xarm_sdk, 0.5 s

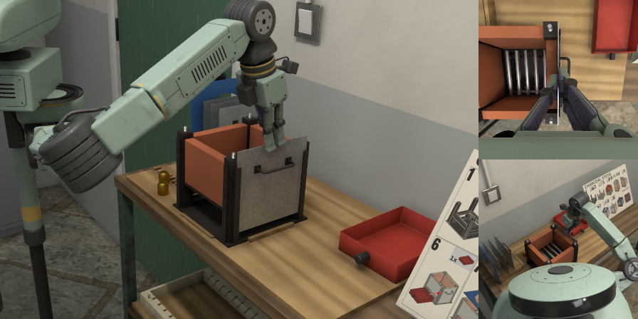R 675 -76 219, 23 18 -96, 59 -81 -1, 1. Base. Camera 584 -1082 600, 3 92 -39, 100 -1 4
arm.set_servo_cartesian([675.2, -76.4, 219.3, -179.7, -17.0, 35.8])
arm.set_gripper_position(8)
base.move(0.0, 0.0, 0.0)

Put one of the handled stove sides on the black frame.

arm.set_servo_cartesian([674.2, -76.5, 202.6, -179.4, -16.9, 35.5])
arm.set_gripper_position(0)
base.move(0.1, -0.1, 0.0)
